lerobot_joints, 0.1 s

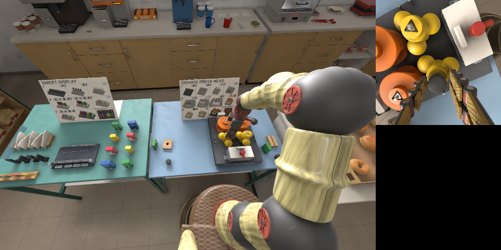R joints 5 1 38 105 0 36 -79, 489 -38 169, 1 0 -100, -96 28 -1, 45. Torso joints 252. Base. Camera 45 195 929, 53 3 -84, 6 -100 0
{"j1.pos": 5.0, "j2.pos": 0.9, "j3.pos": 37.5, "j4.pos": 105.1, "j5.pos": 0.5, "j6.pos": 35.9, "j7.pos": -79.1, "grip.pos": 34, "t1.pos": 251.6, "forward.pos": 0.0, "left.pos": 0.0, "turn_left.pos": 0.0}

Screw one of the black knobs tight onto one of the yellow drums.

{"j1.pos": 5.0, "j2.pos": 1.1, "j3.pos": 37.5, "j4.pos": 105.0, "j5.pos": 0.6, "j6.pos": 36.1, "j7.pos": -106.7, "grip.pos": 19, "t1.pos": 251.5, "forward.pos": 0.1, "left.pos": 0.1, "turn_left.pos": 0.0}
